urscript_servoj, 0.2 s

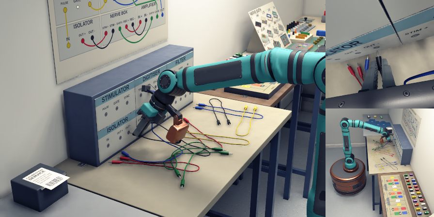R joints -11 -4 112 23 43 168, 692 178 68, 43 35 -83, 23 -93 -28, 10. Camera -421 1144 760, 66 -65 -38, -70 -71 -2
servoj([-0.1845, -0.0638, 1.9569, 0.4002, 0.7556, 2.9376])
rq_move(232)

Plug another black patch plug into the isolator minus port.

servoj([-0.1860, -0.0443, 1.9384, 0.4017, 0.7481, 2.9397])
rq_move(255)
